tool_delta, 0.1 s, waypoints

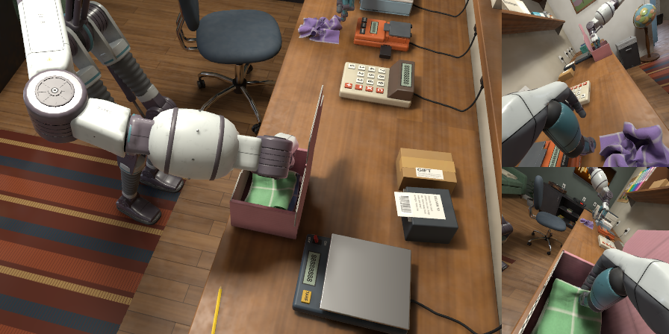R 76 924 804, 1 99 12, 41 -12 91, 0, tips 21 46 154, 25 70 156, 9 54 91. L 332 876 1525, -6 99 -15, -7 14 99, 30, tips 21 -23 153, 22 -93 154, 9 -54 93. Base. Camera 1743, 0 75 66, 100 0 0

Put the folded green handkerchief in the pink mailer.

R499501500496500500500t501500500i500502500m500500501 L500500501501500498499t500500500i499501500m500500500 B500500500
